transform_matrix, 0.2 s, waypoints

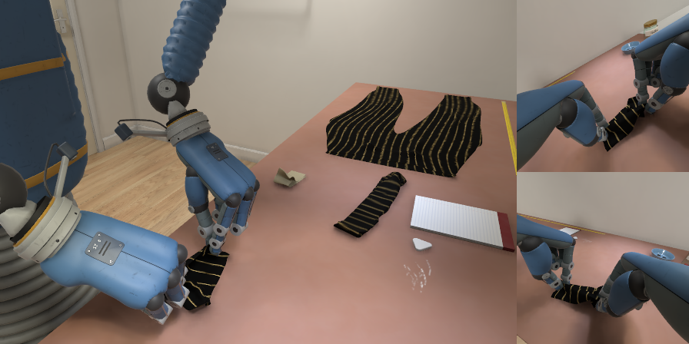R 593 -48 43, -7 42 -90, 99 14 -1, 0, tips 25 60 199, 31 82 200, 11 72 101, -18 69 90. L 593 95 42, -2 -10 -99, -100 4 2, 0, tips 19 -60 198, 33 -77 199, 11 -72 101, -18 -69 90. Camera 952 -403 521, -42 78 -46, 88 47 0
right matrix: -0.125 0.990 -0.070 0.593 0.895 0.143 0.422 -0.048 0.428 -0.010 -0.904 0.043; gripper: 0.000; thumb: 0.025 0.060 0.199; index: 0.031 0.082 0.200; middle: 0.011 0.072 0.101; ring: -0.018 0.069 0.090
left matrix: -0.034 -0.999 -0.020 0.593 -0.994 0.036 -0.104 0.095 0.105 0.017 -0.994 0.042; gripper: 0.000; thumb: 0.019 -0.060 0.198; index: 0.033 -0.077 0.199; middle: 0.011 -0.072 0.101; ring: -0.018 -0.069 0.090

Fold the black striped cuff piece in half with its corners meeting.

right matrix: -0.102 0.990 -0.103 0.599 0.901 0.135 0.412 -0.048 0.421 -0.051 -0.906 0.034; thumb: 0.028 0.076 0.195; index: 0.032 0.072 0.197; middle: 0.011 0.072 0.102; ring: -0.019 0.068 0.090
left matrix: -0.030 -0.998 -0.056 0.599 -0.994 0.036 -0.103 0.095 0.105 0.053 -0.993 0.034; thumb: 0.028 -0.079 0.193; index: 0.033 -0.068 0.195
